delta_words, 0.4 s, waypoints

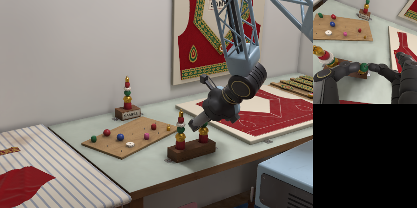R 148 599 1509, -35 69 63, 74 -21 64, 20, tips 0 -25 157, 30 96 176, 0 19 160, -30 95 176. Camera 696, 0 34 94, 100 0 0

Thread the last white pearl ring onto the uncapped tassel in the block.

R left 2 up 13 away 2 open 9t500495500i500517491m500506499r500517491
